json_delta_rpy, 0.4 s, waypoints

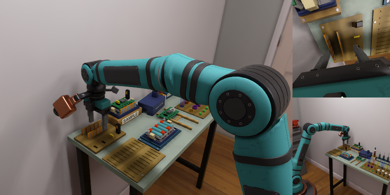R 862 15 845, 0 0 -100, -99 -15 0, 74. Camera 201 407 1348, 63 -64 -45, -69 -72 6

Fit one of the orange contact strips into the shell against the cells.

{"arm": {"position": {"x": 0.2, "y": -0.5, "z": -15.0}, "grip": 0.13}}
